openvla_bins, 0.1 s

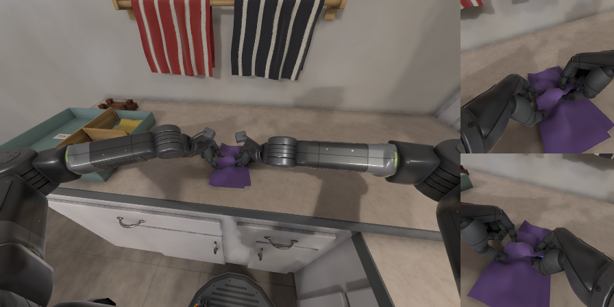R 28 36 568, -48 59 64, 10 -69 72, 0, tips 17 39 122, 17 58 123, 7 44 66, -9 41 59, -21 40 53. L -44 29 571, 44 68 58, -11 69 -72, 18, tips 16 -23 125, 15 -69 126, 6 -43 74, -10 -40 66, -21 -39 59. Base. Head 8 42. Camera 431, 0 -72 -69

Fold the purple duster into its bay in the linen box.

128 128 128 128 128 128 13 128 126 128 128 130 128 128 128 129 128 128 131 128 128 130 128 128 128 128 128 128 9 129 121 126 129 135 126 128 128 127 128 128 127 128 128 126 128 128 128 128 128
